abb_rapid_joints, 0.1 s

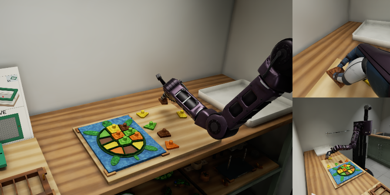R joints 17 19 71 81 -46 -63 102, 198 -693 99, 27 -61 -74, -92 -40 0, 5, tips 13 27 105, 13 52 105, 6 37 58, -8 34 51, -18 34 46. Torso joints 768. Base. Camera 684 374 679, -31 -84 -45, -94 33 4
MoveAbsJ [16.6,18.9,70.9,80.7,-46.2,-63.1,101.9], vmax, fine, tool0;
g_MoveTo 4.6;
Set_thumb [12.9,27.2,104.6];
Set_index [12.9,51.6,105.4];
Set_middle [5.8,37.2,57.8];
Set_ring [-8.2,34.5,51.4];
Set_little [-18.2,34.0,46.0];
Set_torso [768.5];
Set_base [0.0,0.0,0.0];

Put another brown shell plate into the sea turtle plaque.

MoveAbsJ [13.5,16.2,68.2,86.3,-38.2,-61.4,94.9], vmax, fine, tool0;
g_MoveTo 0.0;
Set_thumb [13.0,31.4,103.7];
Set_index [13.6,47.8,104.5];
Set_middle [5.8,37.3,57.7];
Set_ring [-8.2,34.6,51.4];
Set_little [-18.0,34.1,45.9];
Set_torso [769.3];
Set_base [0.0,-0.1,0.0];
